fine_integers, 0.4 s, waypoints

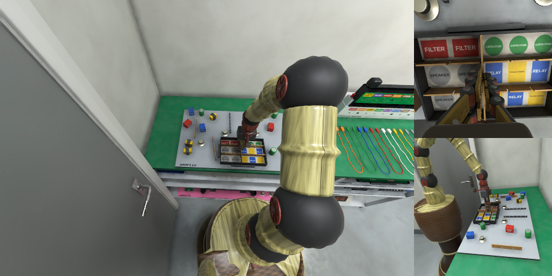R 475 -95 908, 1 -1 -100, -21 -98 0, 2. Base. Camera 46 179 1736, 53 -9 -84, -16 -99 0
47513,-9508,90837,31190,-3348,111,214,0,0,0

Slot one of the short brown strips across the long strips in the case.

47499,-9496,89862,31185,-3348,110,0,9,29,1
